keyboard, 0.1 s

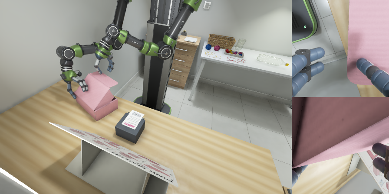R -362 517 624, 54 68 -50, 75 -65 -7, 91, tips 0 -55 146, 12 52 146, -12 54 147. L -232 432 760, -2 100 -2, -73 -3 -68, 45, tips 0 32 146, 12 -30 147, -12 -30 147. Base. Camera 619, 5 64 77, 100 -7 0

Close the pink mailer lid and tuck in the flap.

R> d1 x1 L> a2 f9 s2 k2 j2
